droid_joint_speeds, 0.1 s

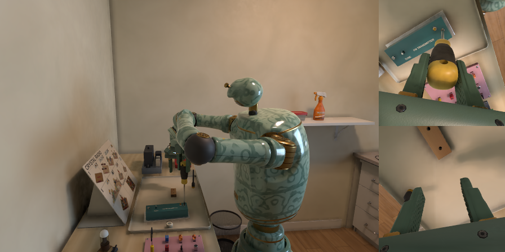R joints 101 49 -94 121 120 -104 34, 429 -194 114, 0 0 -100, 94 -33 0, 48. L joints 110 24 -84 113 142 -118 1, 406 55 225, 1 0 -100, -77 63 -1, 32. Torso joints 267. Base. Camera 473 1008 605, -9 -98 -20, -100 9 0

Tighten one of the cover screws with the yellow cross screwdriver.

[0.00, 0.00, 0.00, 0.00, 0.00, 0.00, 0.00, 0.56, -0.35, -0.14, 0.36, -0.11, 0.22, -0.65, -1.81, 0.78, 0.001, 0.000, 0.000, 0.00]
